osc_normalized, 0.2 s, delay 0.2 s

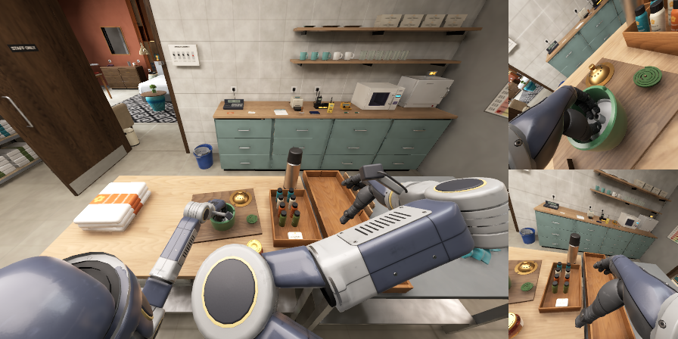R 483 -87 1281, 18 37 -91, 98 -6 17, 96, tips 15 -12 123, 21 106 124, 4 106 125, -13 107 122, -28 104 102. L 531 349 950, 10 0 -99, -98 -16 -10, 13, tips 14 -32 124, 25 -63 126, 6 -57 124, -10 -43 56, -22 -42 50. Base. Camera 115 32 1613, 75 28 -61, 35 -94 0

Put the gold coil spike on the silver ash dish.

[0.000, 0.000, 0.000, 0.000, 0.000, 0.000, -1.00, 0.000, 0.000, 0.000, 0.000, 0.000, 0.000, 0.000, 0.000, 0.000, 0.000, 0.000, 0.000, 0.000, 0.000, 0.000, -0.015, 0.020, 0.184, -0.002, 0.006, 0.000, 0.44, 0.006, 0.034, 0.000, -0.003, -0.027, 0.000, 0.000, -0.050, 0.006, 0.002, -0.001, 0.021, -0.001, 0.010, 0.021, 0.000, 0.000, 0.000]
